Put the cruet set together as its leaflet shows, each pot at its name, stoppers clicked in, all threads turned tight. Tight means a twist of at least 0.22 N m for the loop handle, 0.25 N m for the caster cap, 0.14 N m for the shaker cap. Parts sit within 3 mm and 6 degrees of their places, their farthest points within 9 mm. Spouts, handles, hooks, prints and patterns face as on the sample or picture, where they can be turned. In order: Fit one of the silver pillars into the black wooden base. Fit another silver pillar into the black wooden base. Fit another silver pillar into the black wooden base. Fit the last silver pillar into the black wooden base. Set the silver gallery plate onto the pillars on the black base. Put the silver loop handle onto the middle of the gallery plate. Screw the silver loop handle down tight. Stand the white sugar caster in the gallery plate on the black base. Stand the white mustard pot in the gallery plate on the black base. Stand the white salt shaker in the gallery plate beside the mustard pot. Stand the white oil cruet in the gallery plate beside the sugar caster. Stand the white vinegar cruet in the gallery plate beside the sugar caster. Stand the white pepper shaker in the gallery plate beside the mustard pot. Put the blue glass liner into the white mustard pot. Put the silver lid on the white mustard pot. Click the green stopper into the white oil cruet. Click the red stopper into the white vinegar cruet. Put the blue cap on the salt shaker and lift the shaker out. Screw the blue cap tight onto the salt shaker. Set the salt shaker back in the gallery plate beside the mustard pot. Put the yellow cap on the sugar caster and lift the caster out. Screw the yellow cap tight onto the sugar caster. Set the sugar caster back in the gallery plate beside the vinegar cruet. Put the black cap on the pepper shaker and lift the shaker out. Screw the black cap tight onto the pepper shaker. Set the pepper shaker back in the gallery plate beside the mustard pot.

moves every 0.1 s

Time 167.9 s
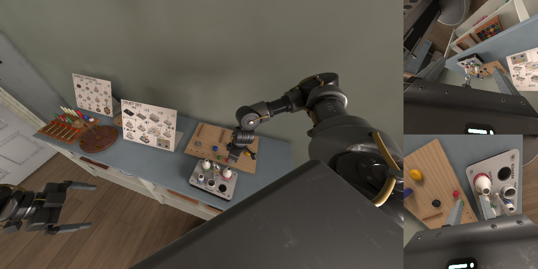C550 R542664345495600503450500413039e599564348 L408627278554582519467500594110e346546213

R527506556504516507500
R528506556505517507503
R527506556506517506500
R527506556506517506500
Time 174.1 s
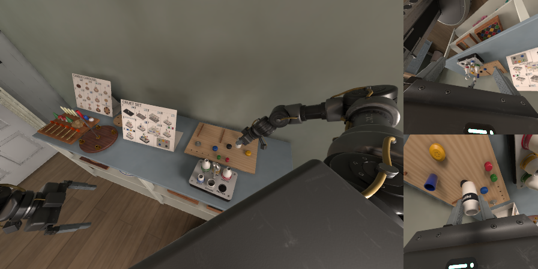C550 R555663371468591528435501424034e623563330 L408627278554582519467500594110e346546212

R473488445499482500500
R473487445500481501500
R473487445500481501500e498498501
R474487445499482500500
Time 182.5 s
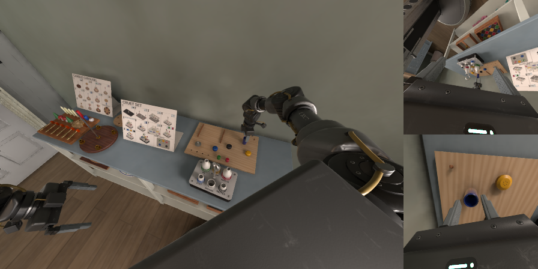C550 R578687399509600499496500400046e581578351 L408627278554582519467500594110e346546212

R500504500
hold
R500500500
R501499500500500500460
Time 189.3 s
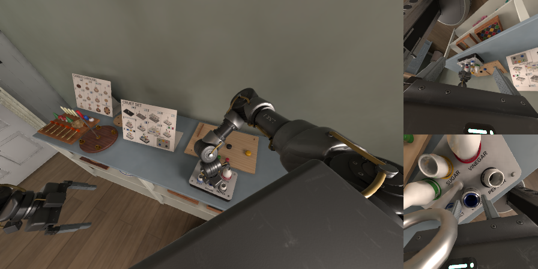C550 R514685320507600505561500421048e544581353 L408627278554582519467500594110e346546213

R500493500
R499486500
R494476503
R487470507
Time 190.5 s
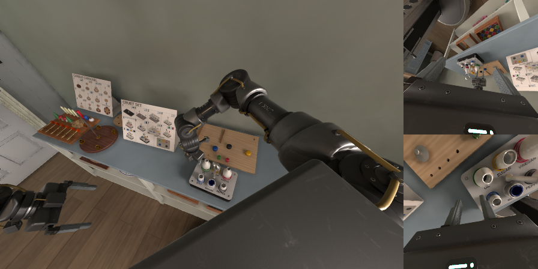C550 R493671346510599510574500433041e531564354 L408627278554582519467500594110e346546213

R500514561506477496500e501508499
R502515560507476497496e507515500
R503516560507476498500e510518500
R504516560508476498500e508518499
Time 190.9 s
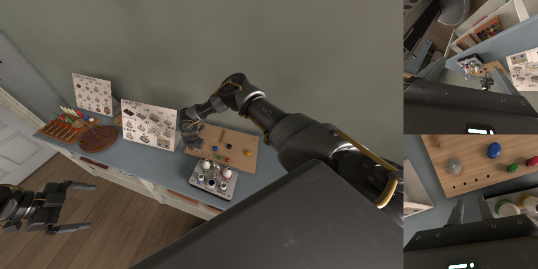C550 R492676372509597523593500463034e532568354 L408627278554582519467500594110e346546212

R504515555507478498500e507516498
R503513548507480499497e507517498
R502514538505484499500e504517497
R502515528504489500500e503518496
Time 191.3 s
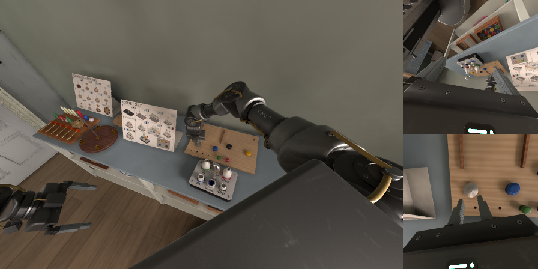C550 R493682392504595532599500489031e533575353 L408627278554582519467500594110e346546212

R501517516503493500500e502519495
R501516507e501517495
R500511502
hold
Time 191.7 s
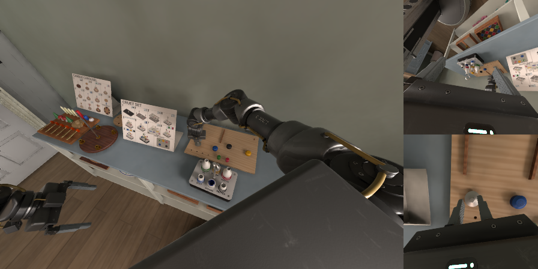C550 R494688396502594534600500495031e533581351 L408627278554582519467500594110e346546212

hold
hold
R501500499
hold
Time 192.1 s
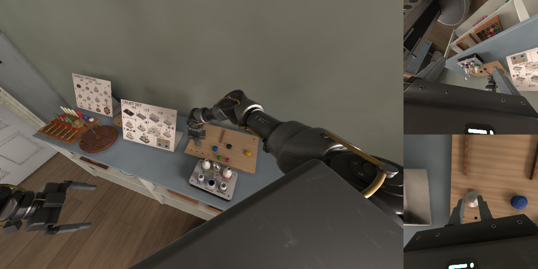C550 R494688396502594534600500495031e533581351 L408627278554582519467500594110e346546213

hold
hold
R501505499
R502510499
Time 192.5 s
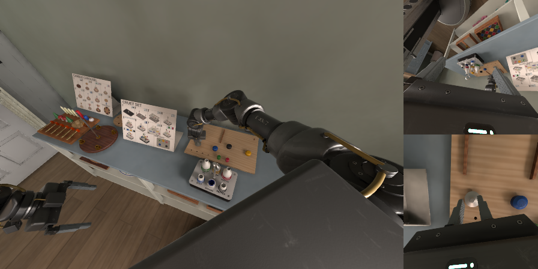C550 R494689396502594534600500495031e533582351 L408627278554582519467500594110e346546213

R502515499
R501516500500500501500
R500514499
R500510499
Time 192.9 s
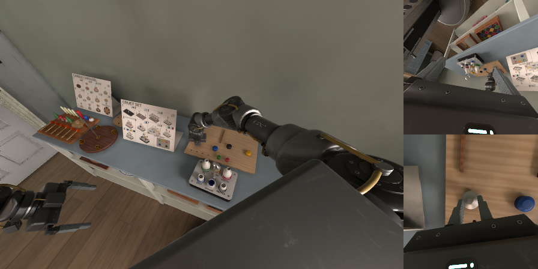C550 R494695396501594534600500495031e532586349 L408627278554582519467500594110e346546212

hold
R500502500
hold
R501500500500500500469
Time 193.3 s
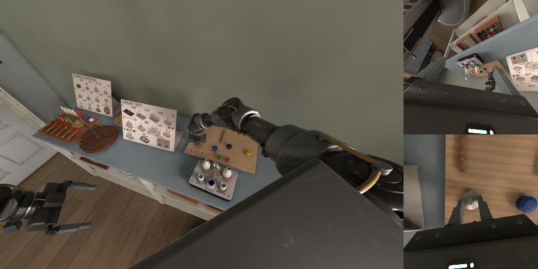C550 R494696396501594534600501495031e532588348 L408627278554582519467500594110e346546213

hold
hold
hold
hold
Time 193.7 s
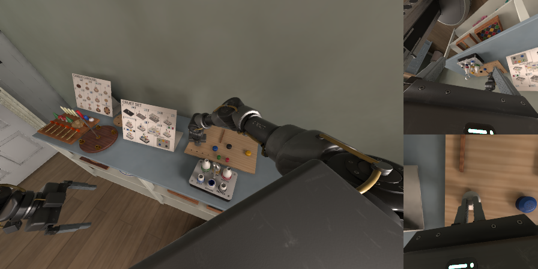C550 R494696396501594534600501495013e532587348 L408627278554582519467500594110e346546212

hold
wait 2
R500493500
R500485498500499500500
R500475490500497500500
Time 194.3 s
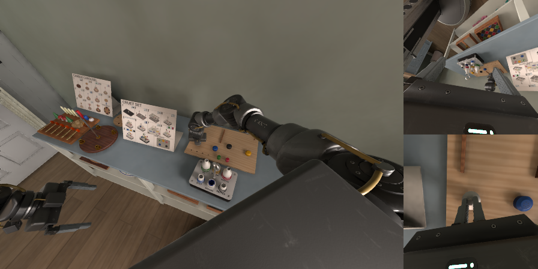C550 R494692395501594535600501496012e533585349 L408627278554582519467500594110e346546212

R500469479500495500500
R500468465500492500500
R499471453499490500500
R498475446499488500500e514477508
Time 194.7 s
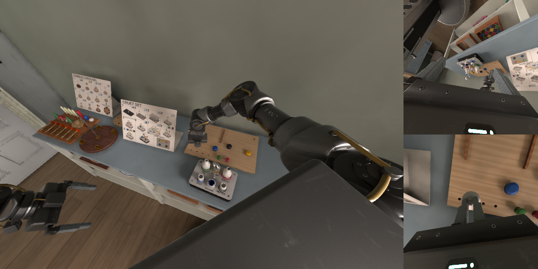C550 R494680381497594534600501507012e542575355 L408627278554582519467500594110e346546212

R498476444500487499500
R499476444500487499500
R499476445500488500500
R500477444499488500500
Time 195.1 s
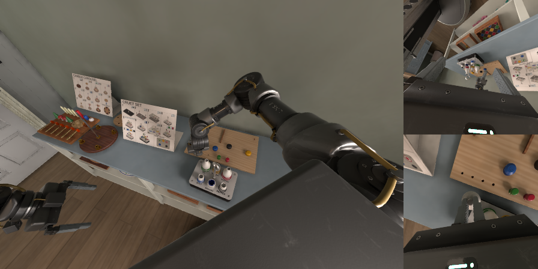C550 R493671359491594534597501524012e545568357 L408627278554582519467500594110e346546212

R501477444499487500500
R504479443500488499500e482490500
R508482444500489499500e474490497
R514487446500490499500
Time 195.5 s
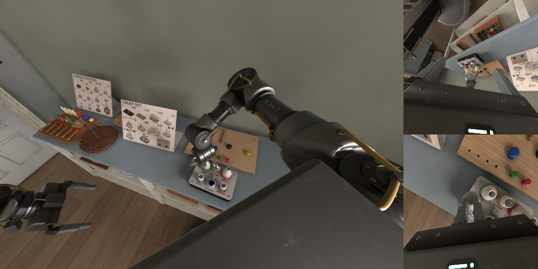C550 R495663337486594532592500539012e539564356 L408627278554582519467500594110e346546213

R520493450500491499500
R527500459
R533507468499497500500
R535515475e491520493
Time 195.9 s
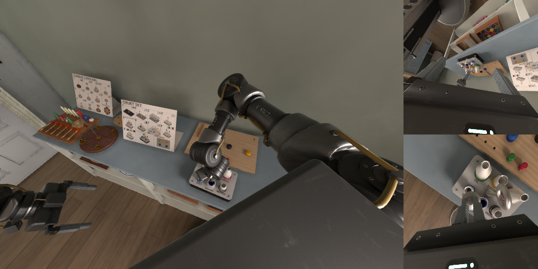C550 R506663322484594530589501546012e531568354 L408627278554582519467500594110e346546213

R533522479e492525492
R525528484
R517531490
R509528495
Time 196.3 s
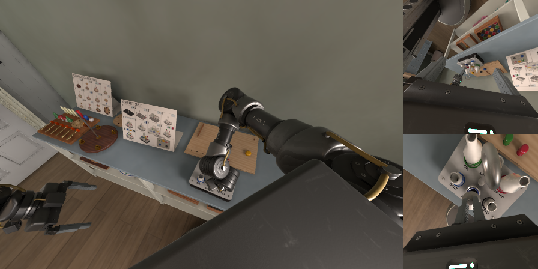C550 R515673317484594530589500546012e532579352 L408627278554582519467500594110e346546213

R505522498
R502511500
hold
hold
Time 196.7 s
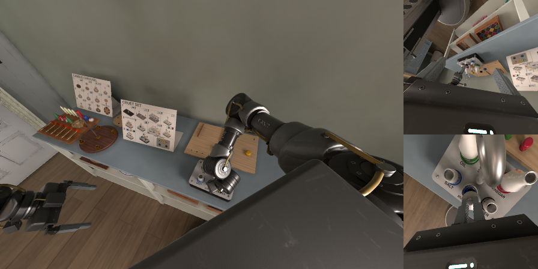C550 R516678316484594530589500546012e539585351 L408627278554582519467500594110e345546212

R499500499
hold
hold
hold
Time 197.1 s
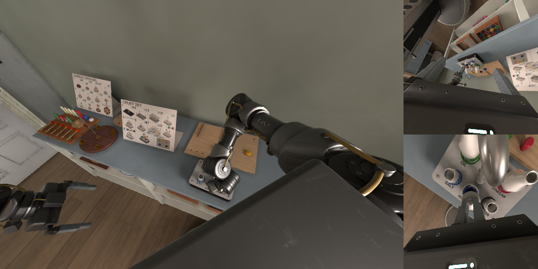C550 R516678316484594530589500546012e540585351 L408627278554582519467500594110e346546212

R498500503
R496500506e510500500
R495500509e516501501
R496501509e519503500
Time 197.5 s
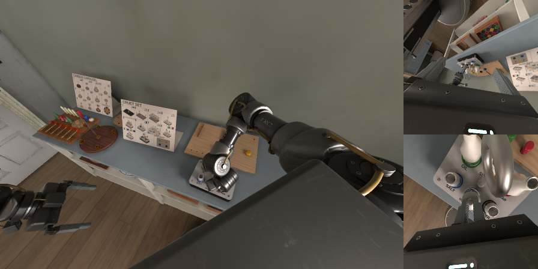C550 R515678319484594530589500546012e543585352 L408627278554582519467500594110e346546213

R496503508e518505499
R497504506501500500500e516508499
hold
hold
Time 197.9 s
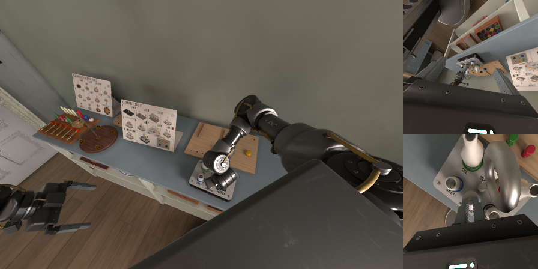C550 R513680320484594531589500546012e548587352 L408627278554582519467500594110e346546212

hold
hold
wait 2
R501501500
R500503500
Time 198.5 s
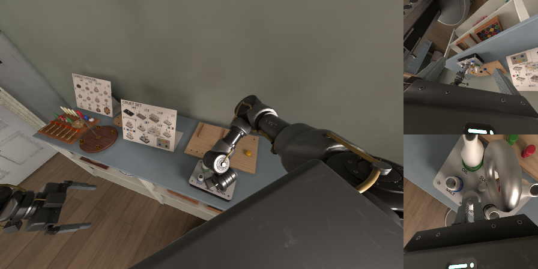C550 R514680320484594531589500546012e549587352 L408627278554582519467500594110e346546213

R500504500
R500504500
R501506500
R501507500
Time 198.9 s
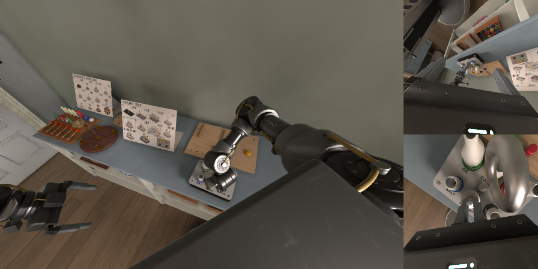C550 R513681321484593532589500546012e550588352 L408627278554582519467500594110e346546213

hold
hold
R500506501
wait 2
R501503500
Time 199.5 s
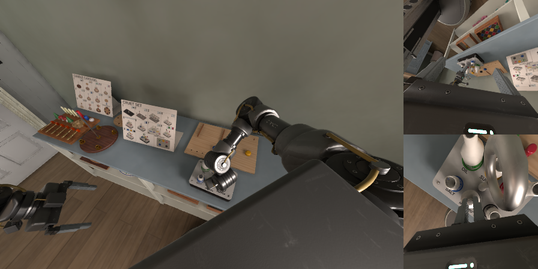C550 R514681321484593532589500546012e550588352 L408627279554582519467500594110e346546213

R502499498
R504497494
R505495489
R505494488
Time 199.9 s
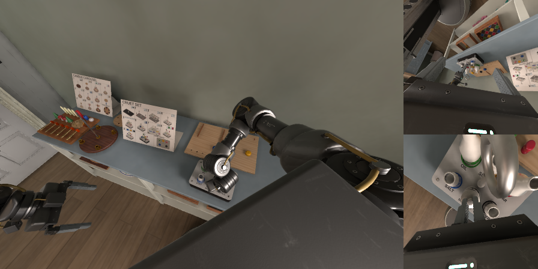C550 R515680317484594531589500546012e547589350 L408627278554582519467500594110e346546212

R504496492500500500500
R502498496
hold
hold
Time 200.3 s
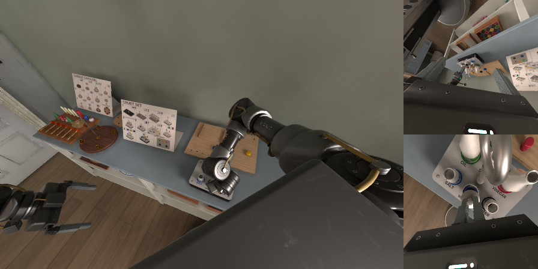C550 R516679316484594531589500546012e543589350 L408627278554582519467500594110e346546212

hold
hold
hold
hold
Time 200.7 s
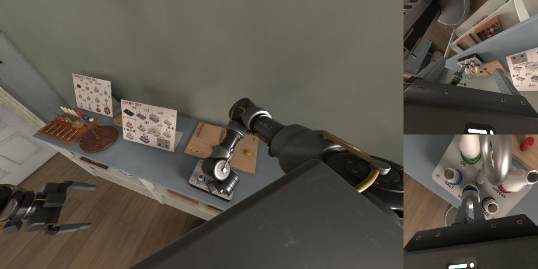C550 R516679316484594531589500546012e543589350 L408627278554582519467500594110e346546213

hold
R499500505500501499500
R497500508
R496501510500501498500
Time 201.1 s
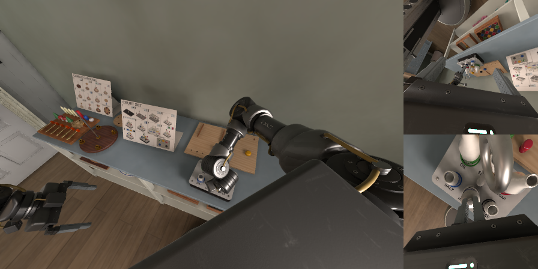C550 R515679318486594531589499545012e544588351 L408627278554582519467500594110e346546213

R497502508
hold
R500500502
hold
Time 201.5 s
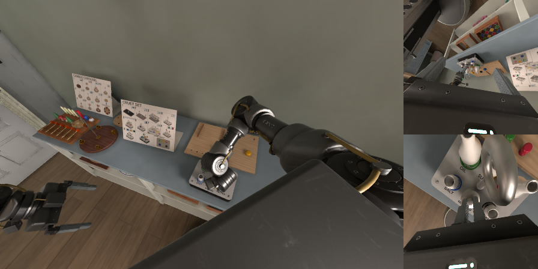C550 R515680320487594531589498545012e546588351 L408627278554582519467500594110e346546212

hold
hold
R500501499
hold
R500502499
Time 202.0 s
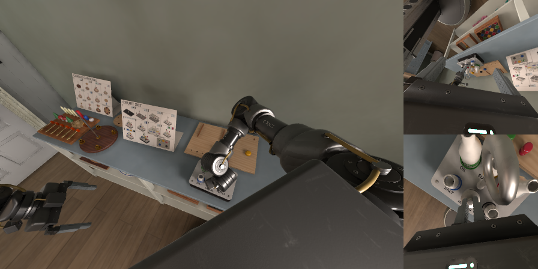C550 R515680319487594531589498545012e546588351 L408627278554582519467500594110e346546212

R500502499
R500502499
R500502499
R500502500499500499500
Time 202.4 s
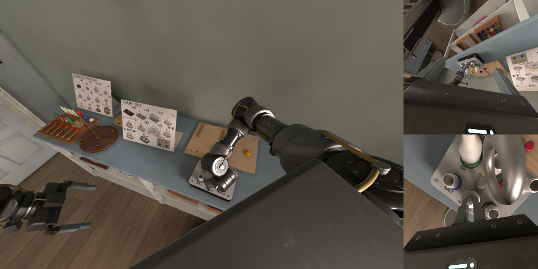C550 R515681319487594531589498545012e546589351 L408627278554582519467500594110e346546213

R500503500497500498500
R500503501496500498500
R500504501496500498500
R500503500497500499500
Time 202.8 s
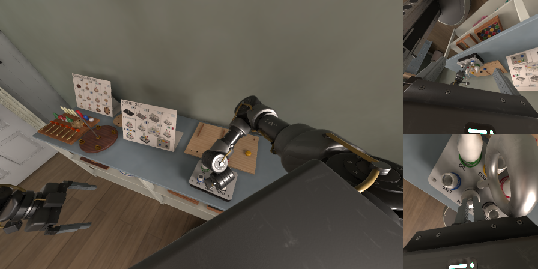C550 R515682319489596527589497545012e549588351 L408627278554582519467500594110e346546213

R500503500498500499500
hold
R500503500499500500500
hold
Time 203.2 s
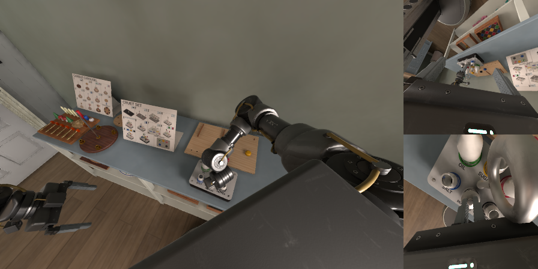C550 R515682320490596525589497545012e550587352 L408627278554582519467500594110e346546213

R500502500
hold
R500502499499500500518
hold
hold
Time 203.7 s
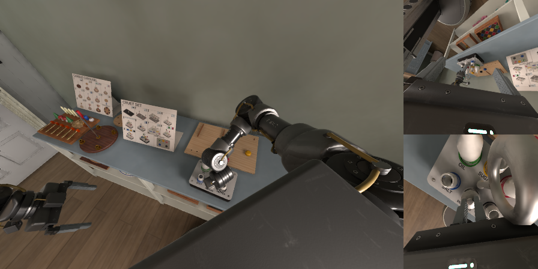C550 R514683320490596525589497545023e550588352 L408627278554582519467500594110e346546213

hold
hold
hold
R500496500
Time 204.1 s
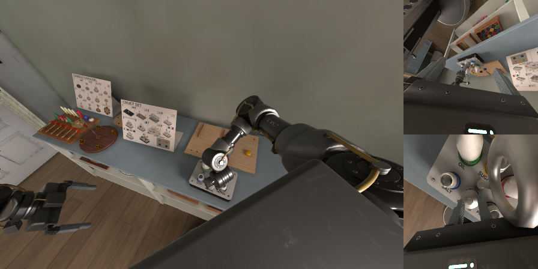C550 R514683319490596524589498545030e550588352 L408627278554582519467500594110e346546213

R500490500
R501481501
R505473501
R514470501
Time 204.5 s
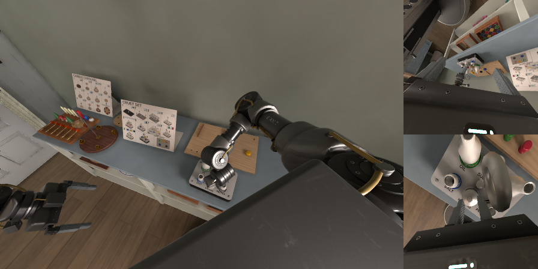C550 R515676320490596524589498545030e548583353 L408627278554582519467500594110e346546212

R528472502e513476508
R539478505
R545483508
R541489514499500499500
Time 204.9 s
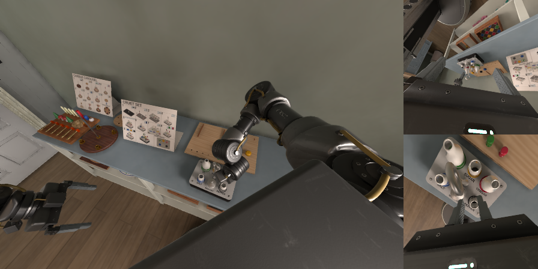C550 R528667321490596524589498545030e561575356 L408627278554582519467500594110e346546213

R532494522497500499500
R519499534495500498503
R507503546493500497500
R496506554492500497505e522482496
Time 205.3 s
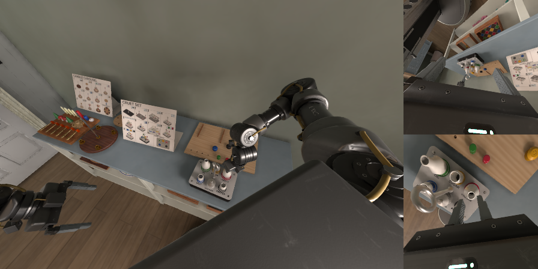C550 R537666334493598519589498545031e588570352 L408627278554582519467500594110e345546213

R489508557491500497500
R486511555491499497500
R486516551492499496500
R488523543493500497500
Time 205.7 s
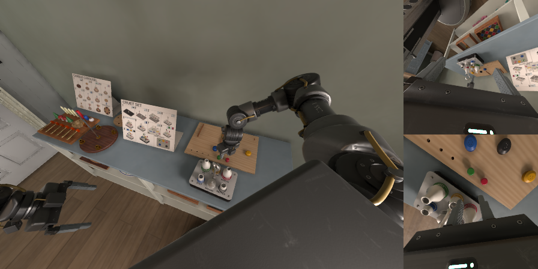C550 R533670355497600506589499546035e585567353 L408627278554582519467500594110e346546212

R490529535495500498500
R493534526496500499503
R495538516498500499500
R498535509
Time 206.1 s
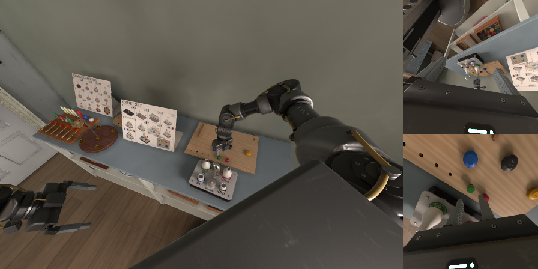C550 R529683366500600500589501546035e575574354 L408627278554582519467500594110e346546212

R499527504
R500516501
R500507499500500500500
hold
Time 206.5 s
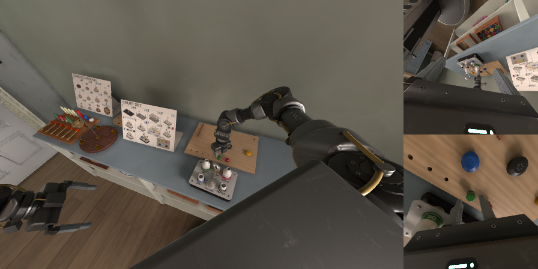C550 R529691367500600500589500546038e572579353 L408627278554582519467500594110e346546212

R500500500
hold
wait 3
R500505499
R500510499
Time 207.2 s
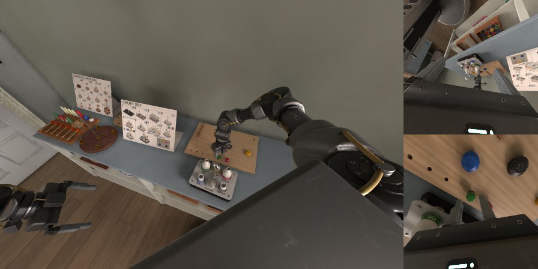C550 R529691367500600500589500546038e572580353 L408627278554582519467500594110e346546213

R500514500501500500500
R500514501
R501513500
R500509499
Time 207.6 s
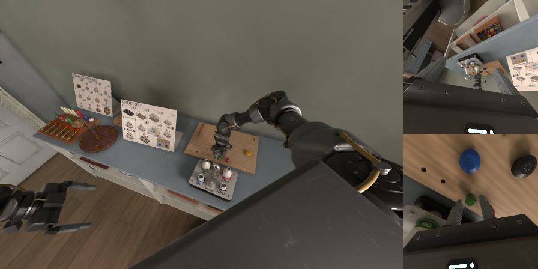C550 R529697367500600500589500546038e570583352 L408627278554582519467500594110e346546212

R500505500
R500502500
hold
R500500499500500500462
